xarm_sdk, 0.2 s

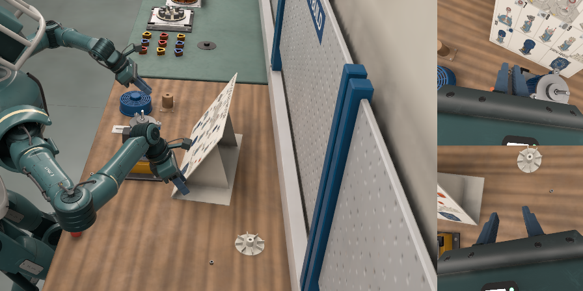R 428 -402 183, 48 -15 -87, -30 -95 0, 45. L 528 67 226, 62 -28 -73, -41 -91 0, 9. Base. Camera -164 -1517 1211, 44 69 -57, 86 -50 6
right.set_servo_cartesian([427.9, -402.5, 183.3, 179.8, -30.0, -17.3])
right.set_gripper_position(344)
left.set_servo_cartesian([528.2, 66.9, 226.2, -179.8, -42.9, -24.3])
left.set_gripper_position(69)
base.move(0.0, 0.0, 0.0)

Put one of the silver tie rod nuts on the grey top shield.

right.set_servo_cartesian([427.9, -402.6, 183.7, 179.8, -30.0, -17.3])
left.set_servo_cartesian([514.8, 13.8, 235.3, -180.1, -43.0, -26.0])
left.set_gripper_position(0)
base.move(0.0, 0.1, 0.0)
